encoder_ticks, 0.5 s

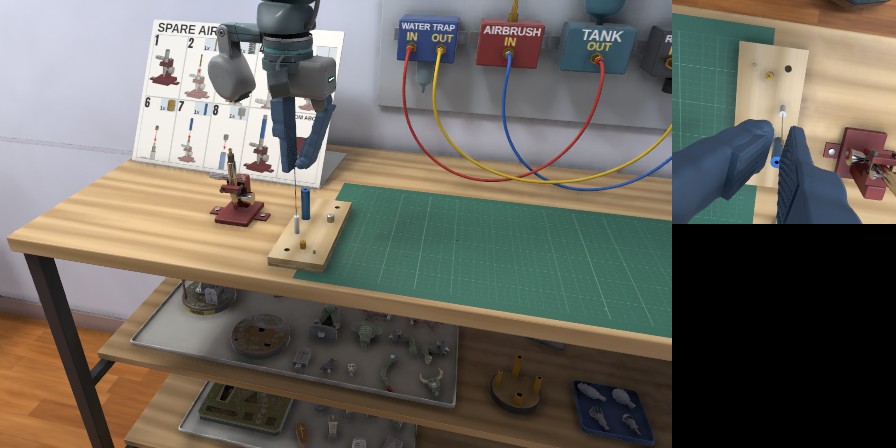R joints 8 58 90 -1 31 -15, 625 -87 136, 1 -1 -100, -12 99 -1, 10. Torso joints 336. Camera 72 -469 417, 76 42 -50, 49 -87 1
2141,2706,3077,2042,2400,1879,10,336

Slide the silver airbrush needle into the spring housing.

2142,2736,3066,2043,2378,1878,10,336
